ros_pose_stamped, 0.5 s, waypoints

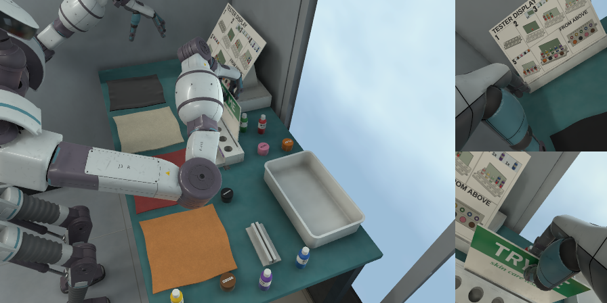R 773 63 204, 7 0 -100, 100 -1 7, 0, tips 22 47 152, 30 65 154, 5 67 154. L 584 572 239, 0 0 -100, -100 0 0, 119, tips 21 13 152, 30 -130 154, 6 -130 154. Base. Camera 347 -915 968, 29 65 -70, 93 -37 4
right_pose: {position: {x: 0.7730, y: 0.0631, z: 0.2040}, orientation: {x: 0.711, y: 0.703, z: 0.027, w: 0.025}}
right_gripper: {position: 0.0000}
right_thumb: {thumb_x: 0.0215, thumb_y: 0.0472, thumb_z: 0.1523}
right_index: {index_x: 0.0299, index_y: 0.0654, index_z: 0.1543}
right_middle: {middle_x: 0.0054, middle_y: 0.0669, middle_z: 0.1540}
left_pose: {position: {x: 0.5842, y: 0.5724, z: 0.2385}, orientation: {x: 0.707, y: -0.707, z: 0.000, w: 0.000}}
left_gripper: {position: 0.1190}
left_thumb: {thumb_x: 0.0214, thumb_y: 0.0135, thumb_z: 0.1519}
left_index: {index_x: 0.0299, index_y: -0.1296, index_z: 0.1536}
left_middle: {middle_x: 0.0058, middle_y: -0.1301, middle_z: 0.1545}
base: {forward: 0.0000, left: 0.0000, turn_left: 0.000}

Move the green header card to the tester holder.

right_pose: {position: {x: 0.7741, y: 0.0605, z: 0.1840}, orientation: {x: 0.719, y: 0.693, z: 0.030, w: 0.030}}
right_thumb: {thumb_x: 0.0236, thumb_y: 0.0680, thumb_z: 0.1438}
right_index: {index_x: 0.0291, index_y: 0.0510, index_z: 0.1483}
right_middle: {middle_x: 0.0058, middle_y: 0.0609, middle_z: 0.1507}
left_pose: {position: {x: 0.5839, y: 0.5726, z: 0.2375}, orientation: {x: 0.707, y: -0.707, z: 0.000, w: 0.000}}
base: {forward: 0.0001, left: 0.0004, turn_left: 0.000}
